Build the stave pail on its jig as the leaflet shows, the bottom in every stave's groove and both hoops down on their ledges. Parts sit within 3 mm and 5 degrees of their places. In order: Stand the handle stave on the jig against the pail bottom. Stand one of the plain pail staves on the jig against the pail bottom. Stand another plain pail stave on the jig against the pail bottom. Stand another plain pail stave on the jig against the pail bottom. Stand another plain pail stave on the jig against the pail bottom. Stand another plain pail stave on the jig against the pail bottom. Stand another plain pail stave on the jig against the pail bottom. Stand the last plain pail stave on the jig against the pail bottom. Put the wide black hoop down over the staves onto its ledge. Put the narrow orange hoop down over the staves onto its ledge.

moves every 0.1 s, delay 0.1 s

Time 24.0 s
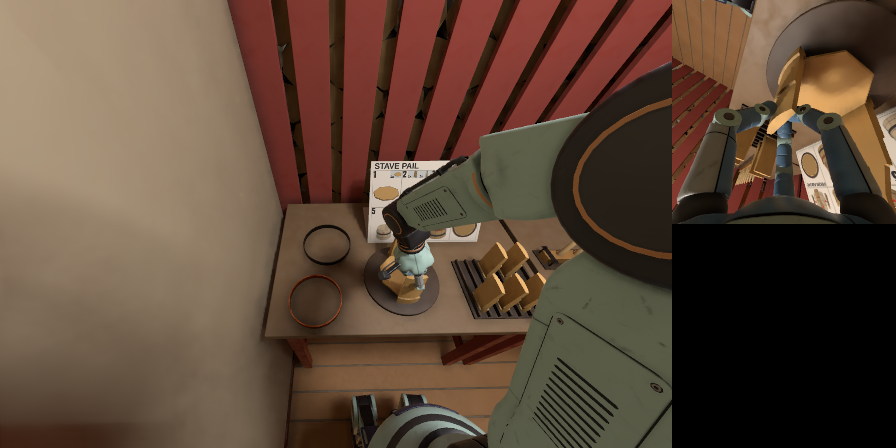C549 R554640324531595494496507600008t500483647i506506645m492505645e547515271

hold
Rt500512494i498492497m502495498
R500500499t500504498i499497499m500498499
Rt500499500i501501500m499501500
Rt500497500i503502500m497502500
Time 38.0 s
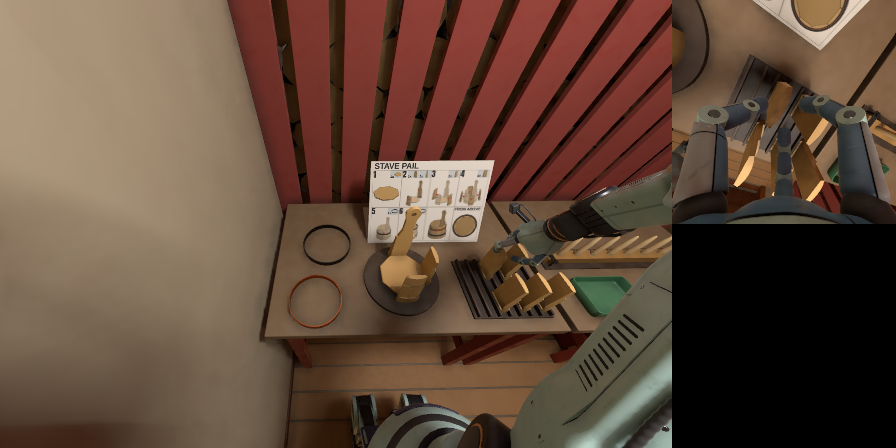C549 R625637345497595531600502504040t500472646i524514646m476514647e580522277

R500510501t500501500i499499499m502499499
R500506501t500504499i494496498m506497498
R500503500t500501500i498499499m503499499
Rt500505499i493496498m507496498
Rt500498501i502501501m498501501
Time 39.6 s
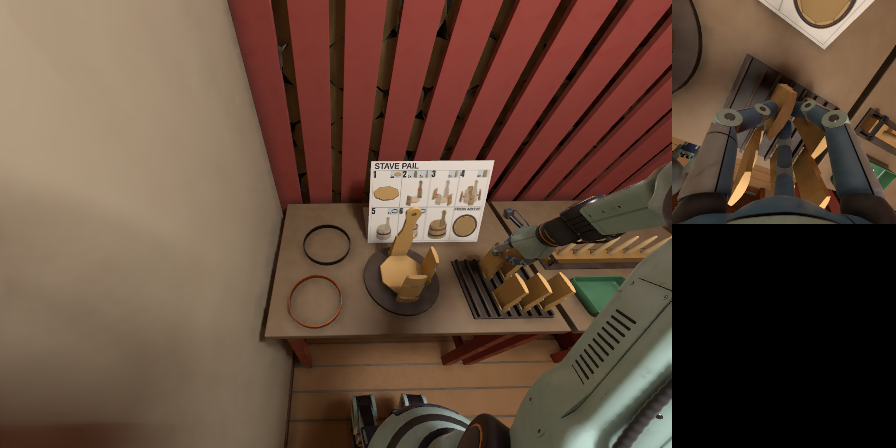C549 R625642345497595531600502504014t500483647i512508647m488508647e582524279

Rt500513494i491492494m509492494
Ri495492496m506492496
Ri496492497m505491497
Ri496491497
R500498500
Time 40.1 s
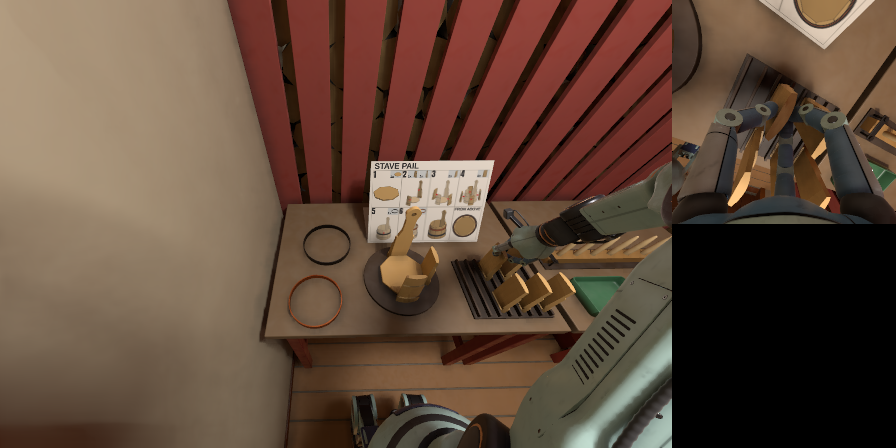C549 R625642345497595531600502504008t500484647i507507644m493507644e582524279

R500488500i496491496m503490496
R500477500
R500467500
R500461500500498500500i497491496m503490496
R500458500500494500500
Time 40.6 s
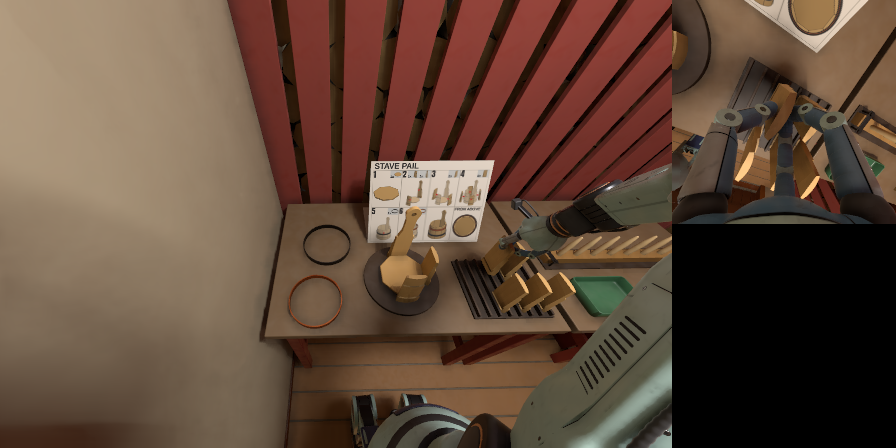C549 R625631346497595531600502505008t500483647i507506644m493506645e579521275

R499458500499490500500
R497458499499484500500t500514493i498491497m502490497
R492459497500479500500
R483461493500472501500
R472465489500465501500i499491498m501490497
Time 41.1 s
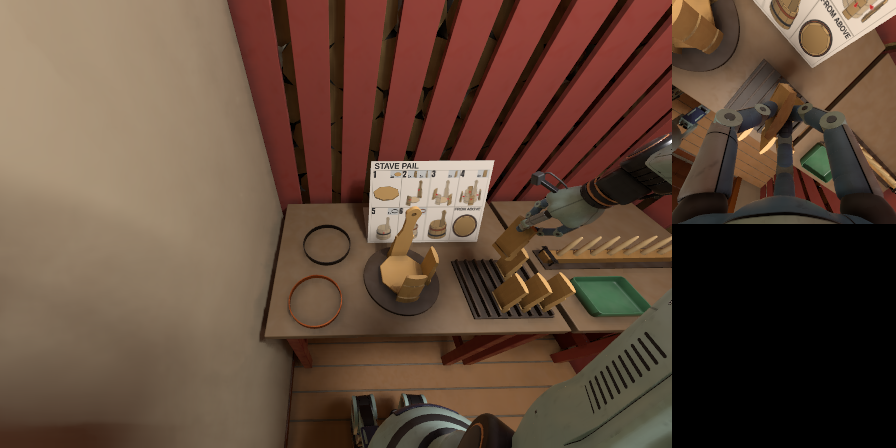C549 R622608344489595528594501533008t500483647i508506644m493506645e574516268

R462476486500461500500
R454485483500457500500
R450493481499456501500
R450498482499457501500
R448501484499457501500
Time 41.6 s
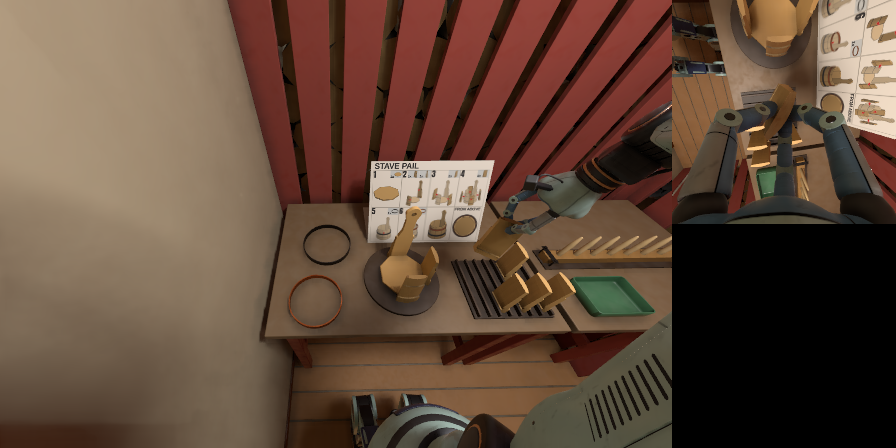C549 R596598334472595511538501592008t500483647i508506645m492506645e564511261

R445501486500456501500
R444500491500456501500
R444500496500456500500
R444500503499456500500t500515492i499491497
R444500508499456501500
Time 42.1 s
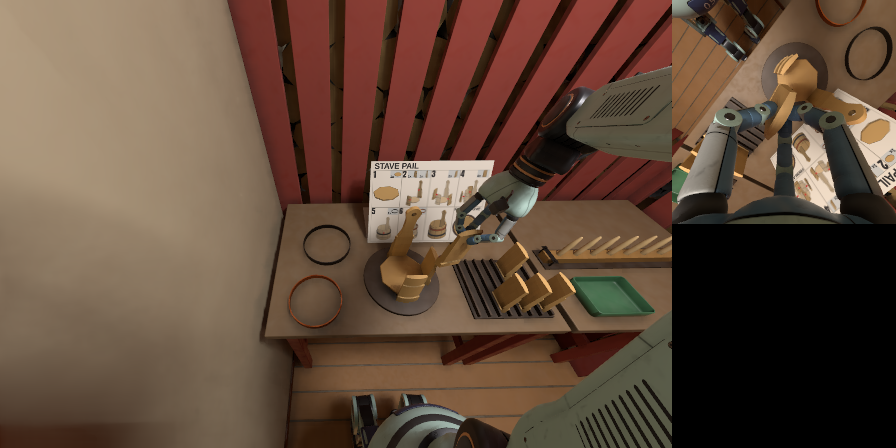C549 R569598329473596489466501594008t500483647i508506645m492506645e558510258

R445501513500457501500
R446501516500457501500
R446501517500457501500
R448505517500460501500
R453515515500465501500
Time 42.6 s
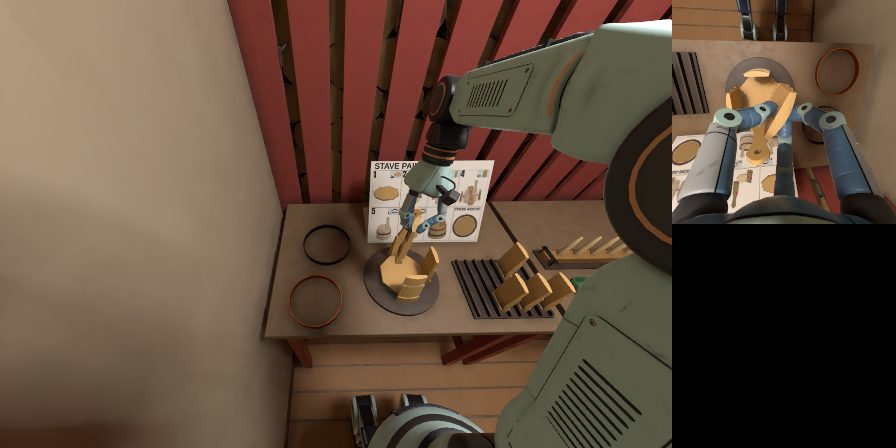C549 R540598336490595472408502539008t500483647i508506645m492506645e552513268

R462526512500471501500
R478535508500480501500
R490540504500486501500
R499541501501493501500
R504541500501497501500
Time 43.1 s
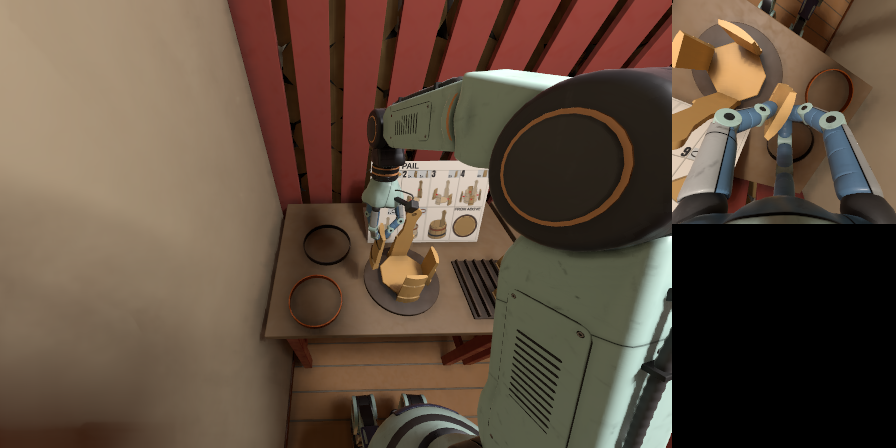C549 R526615340502595469400501497008t500483647i508506645m492506645e544520281

R506540500
R505538501
R504532500
R503524500
R501512500
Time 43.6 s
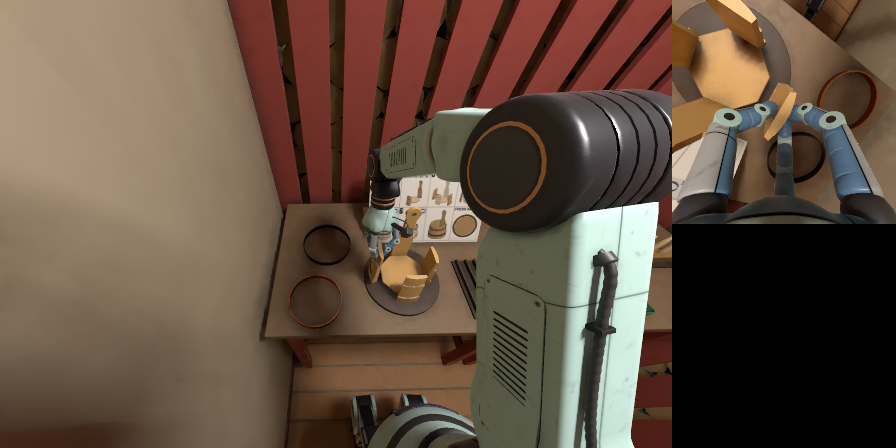C549 R528635340502595469400500495008t500483647i508506645m492506645e543526288

hold
hold
hold
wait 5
R502504500500499499500
R504507500
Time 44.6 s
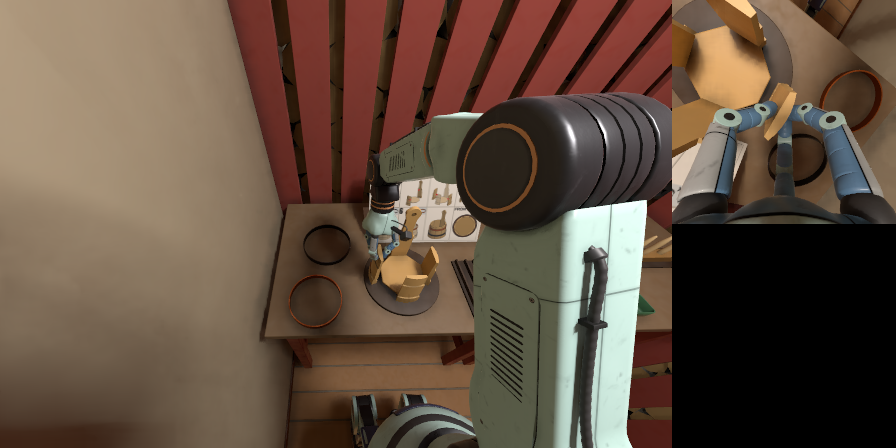C549 R528637340502595470400500495008t500483647i508506645m492506645e543527290

R506507500500499499500
R507505500
R507503499
R506502499
R505501500
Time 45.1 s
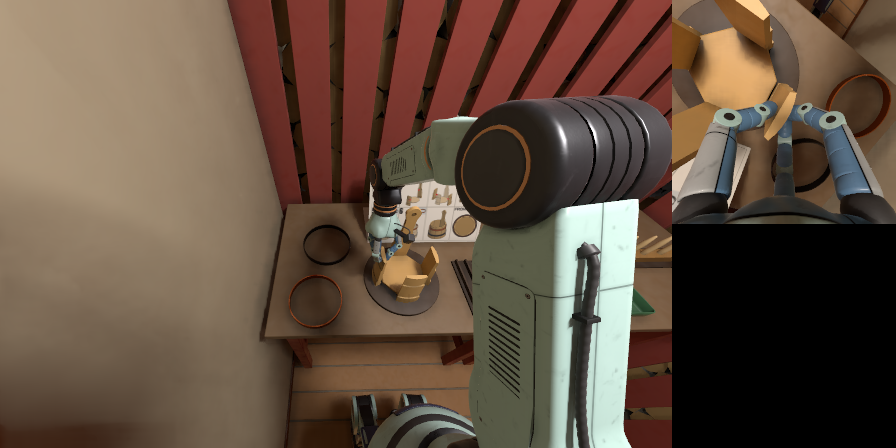C549 R532640340504595470400502494008t500483647i508506645m492506645e543527291

R504501501
R503501501
R503500500
R502500500
R501501500
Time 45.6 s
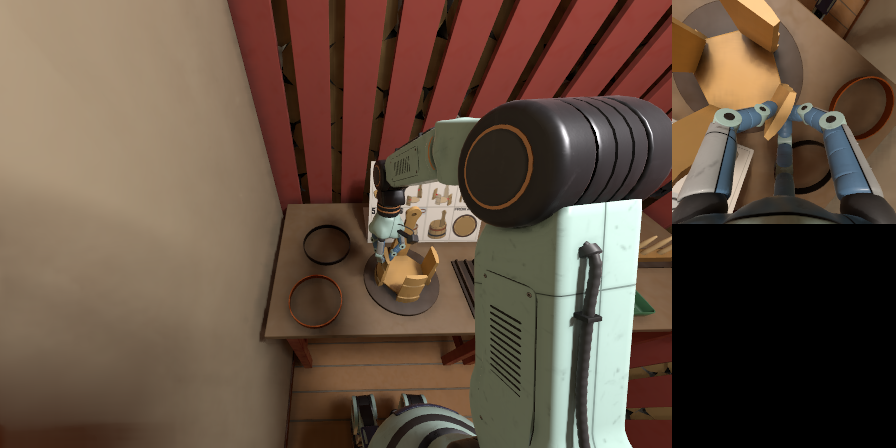C549 R534641340504595470400502494008t500483647i508506645m492506645e544528291

hold
R499501500t500512495i498495498m500493498
Rt500504498i500498499m500498499
Rt500499500i501500500m499501500
Rt500497500i503501500m497502500
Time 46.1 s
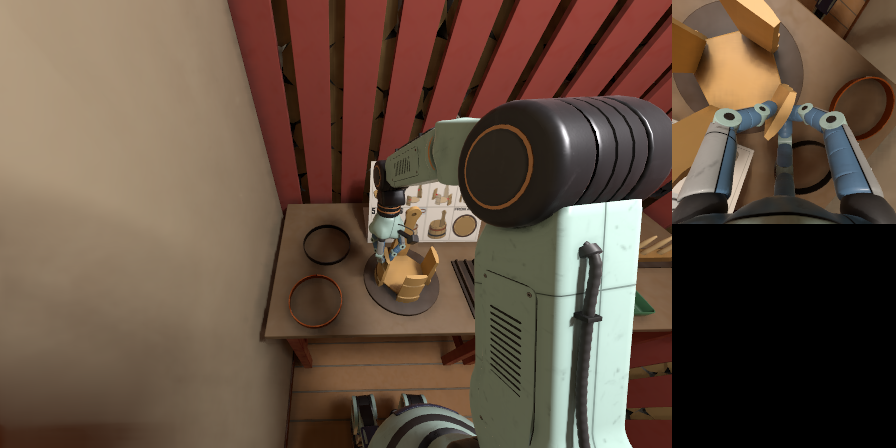C549 R534641340504595470400502494009t500482647i508506645m492506645e544528291

Rt500495499i505502500m495502500
Rt500488499i515507501m485507501
Rt500490500i514507502m487506502
Rt500496500
Ri504502501m495502501
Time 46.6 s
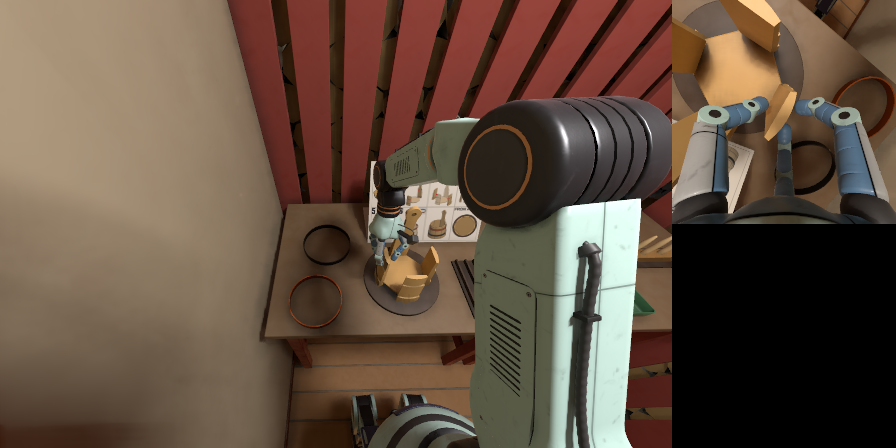C549 R534641340504595470400502494036t500470647i521513646m480512646e544528291

Rt500502500
hold
Rt500501500
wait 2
R500489502
R500476502t500499500i502501500m498501500
R503466494501503499500
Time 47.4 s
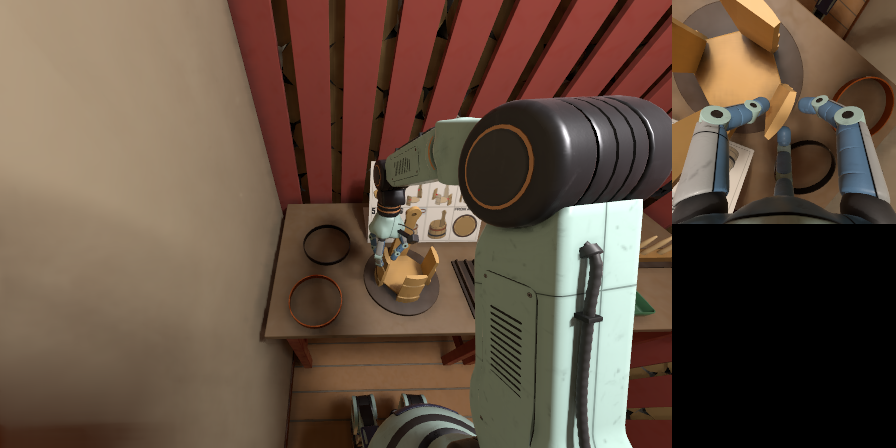C549 R534638341504595470400502494038t500473647i523514647m477514646e545526289

R507461484502509497500
R515464472505521495500t500499500
R522471464507531493500
R527478465508538492500
R530484471508541492500
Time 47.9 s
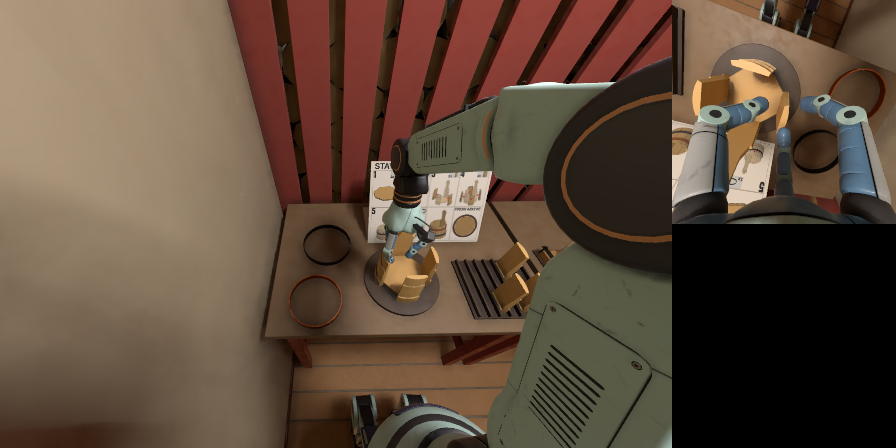C549 R540621330502597477403508524042t500471647i525515647m475515647e549514271

R534489476508542493500
R537491478508542494500
R538494481508542495500
R539497484508542497500
R540499486508542498500
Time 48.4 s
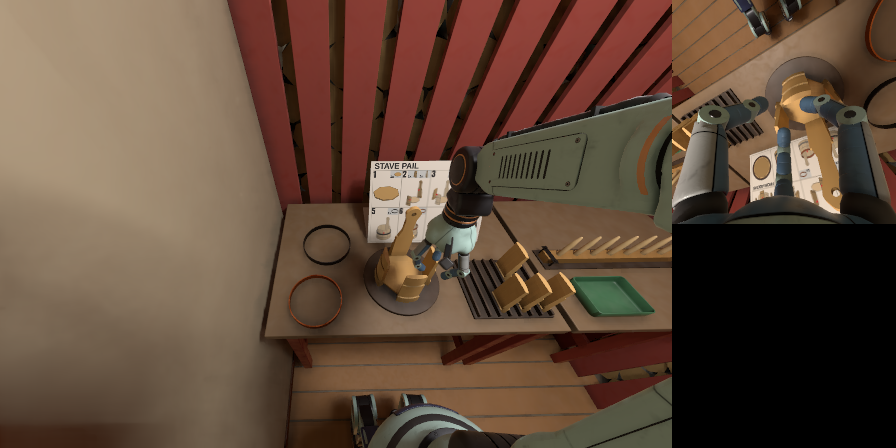C549 R559615318501600492451507587042t500471647i525515647m475515647e552507248

R541500487507542499500
R542501489507543501500
R543503491508543502500
R543505493508542503500
R541506495507542504500
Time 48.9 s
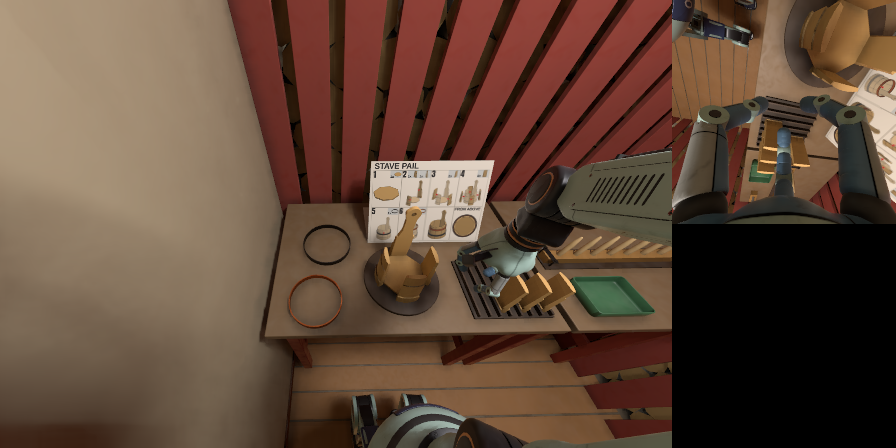C549 R582615312499600507530493595042t500471647i525515647m475515647e550506241

R542509497507542506500
R542511500508542507500
R542513504507541508500
R544516506507540509500
R545520510506533508500
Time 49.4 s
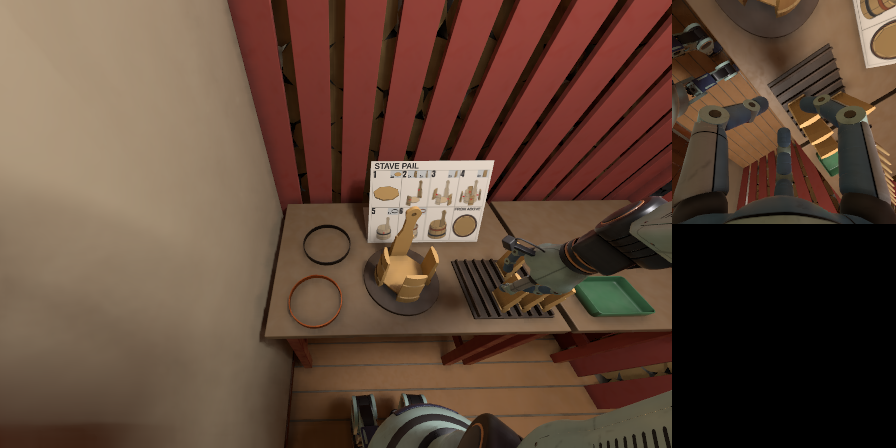C549 R605620312497597523590493544042t500471647i525515647m475515647e556507249

R544521513505525506500
R534518512503515504500
R522512508501506501500
R510506504
R503503502
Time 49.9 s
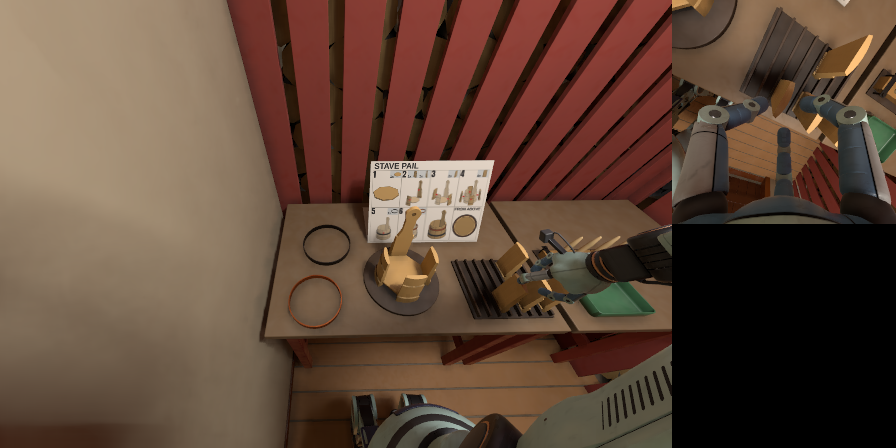C549 R625629317497595530600502504042t500471647i525515647m475515647e572513260

hold
hold
hold
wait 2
R500506501
R500513502500500501500
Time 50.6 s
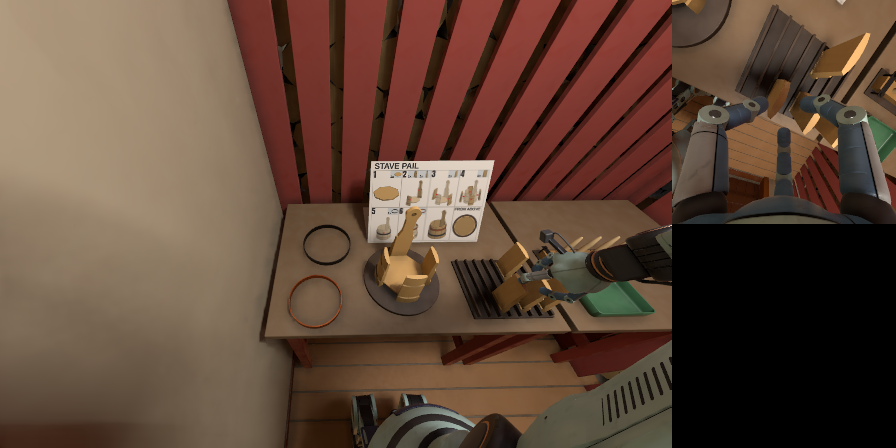C549 R626630318498595530600501504042t500471647i525515647m475515647e574513262

R500517503
R500518503t500505500i496497500m504498500
R500517502
R499514502t500505500i496497500m504498500
R499510502t500502499i497499499m503498499
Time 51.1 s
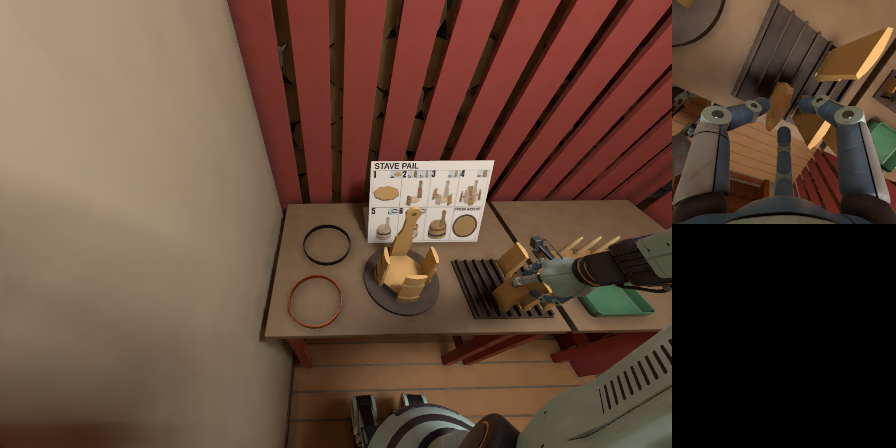C549 R626639319497595530600502504036t500475647i523513647m477513647e578516265

R500506501t500506498i493496497m507496497
R500503500t500502499i497499499m502498499
Rt500505499i494497498m505497498
Rt500507498i492495497m508495497
Rt500502502i499499502m501500502
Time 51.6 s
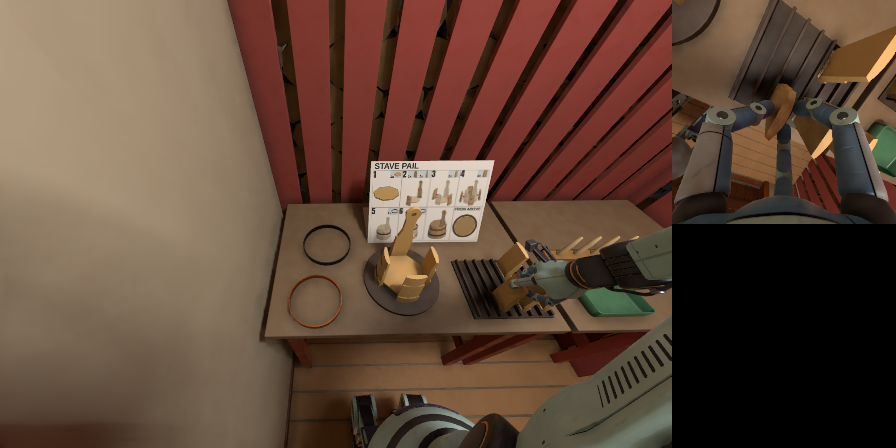C549 R626642319497595530600502504024t500480645i517510645m482510645e580517267

Rt500498502i500500503m499500503
Rt500499500i502501501m497501501
Rt500507497i493496497m507496497
Rt500512495i488493493m513493493
Ri488493494
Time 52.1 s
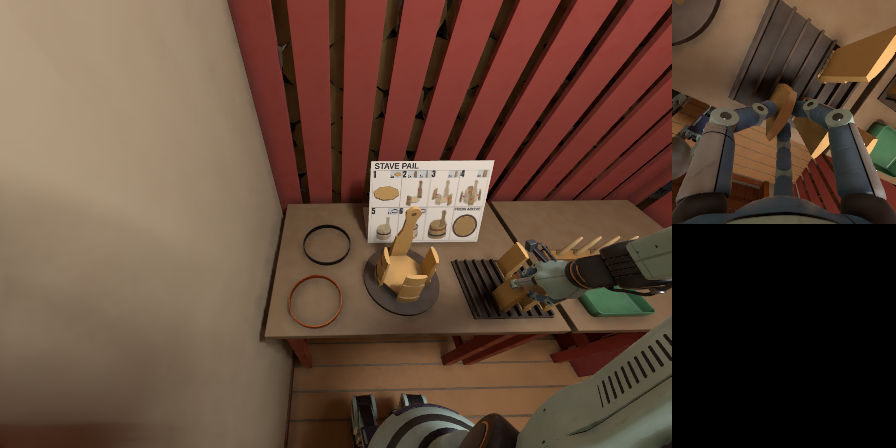C549 R626642319497595530600502504018t500482645i514508645m485508645e580517267

Ri492493495m508493496
Rt500510496i496493497m503493498
hold
Ri498493497m501493498
hold
R500498500
